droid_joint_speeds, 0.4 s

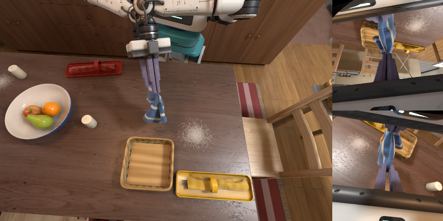R joints 117 26 -100 114 72 -60 58, 510 25 205, 60 35 -72, 61 -79 13, 10. L joints 127 9 -105 87 84 -95 -68, 566 83 281, 60 35 -72, -61 78 -13, 3. Torso joints 232. Base. Camera 845 215 754, -41 -13 -90, -34 94 2

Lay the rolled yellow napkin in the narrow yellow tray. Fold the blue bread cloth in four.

[0.13, -0.07, 0.11, -0.30, 0.68, -0.29, -0.74, 0.96, -0.06, 0.11, 0.16, -0.19, 0.26, -0.04, 0.02, 1.00, 0.000, 0.000, 0.000, 0.000]
